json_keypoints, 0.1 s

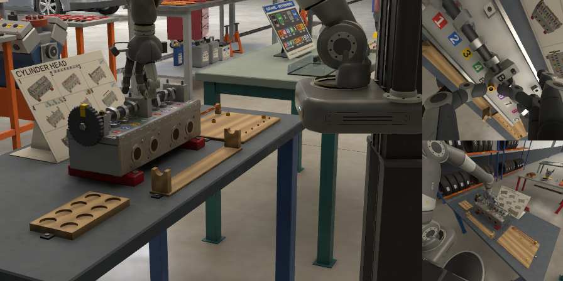R 578 -194 197, 3 -5 -100, 44 -90 5, 18, tips 0 -23 157, 30 100 174, 0 18 160, -30 97 175. Base. Camera 327 1646 614, 3 -96 -29, -100 -3 -1
{"arm": {"points": [574.9, -188.3, 317.1, 569.5, -176.7, 196.2, 586.3, -210.7, 198.2], "thumb": [0.0, -22.9, 157.0], "index": [30.3, 100.1, 174.4], "middle": [0.0, 18.5, 159.6], "ring": [-30.3, 96.7, 174.9]}, "base": [0.0, 0.0, 0.000]}

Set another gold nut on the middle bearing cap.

{"arm": {"points": [574.9, -188.0, 317.3, 568.5, -174.2, 196.3, 587.5, -212.5, 198.5], "thumb": [0.0, -23.9, 158.0], "index": [30.3, 120.1, 161.4], "middle": [0.0, 21.1, 159.6], "ring": [-30.3, 114.4, 164.8]}, "base": [0.0, 0.0, 0.001]}
